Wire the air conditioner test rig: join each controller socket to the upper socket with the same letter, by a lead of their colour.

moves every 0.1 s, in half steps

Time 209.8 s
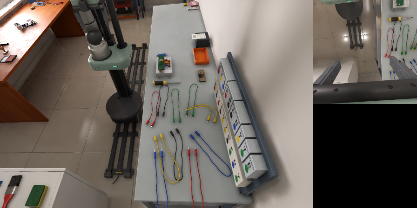C552 R420596450500600500600500495110e380562527

hold
B502500502
B507500509
B514500517
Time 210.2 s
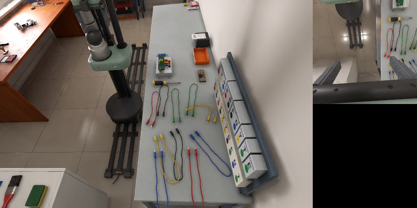C552 R422596449500600500600500497110e380562526

B521500526
B528499534
B535498542
B541497549
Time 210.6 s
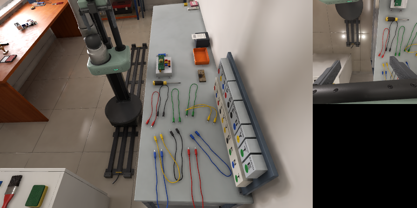C552 R432596442500600500600500508110e381562515

B547495555
B552493561
B557489566
B560485570
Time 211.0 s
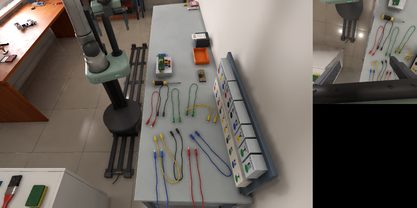C552 R448596431500600500596500527110e384562494

B563481573
B564477575
B564473577
B563469577
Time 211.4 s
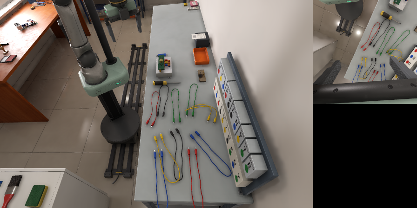C552 R463596420500600500587500549110e388562467

B560465576
B556462575
B552462572
B547462568
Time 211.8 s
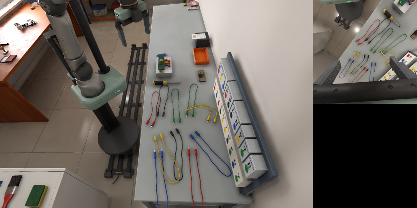C552 R472596413500600500576500565110e390562442

B540462563
B534464559
B529467553
B523470546
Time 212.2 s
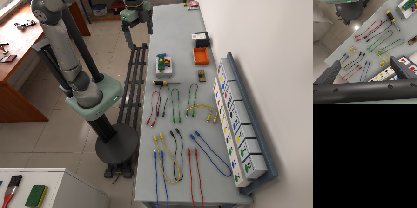C552 R477596410500600500561500579110e391562423

B518475538
B514480530
B510485522
B506491514
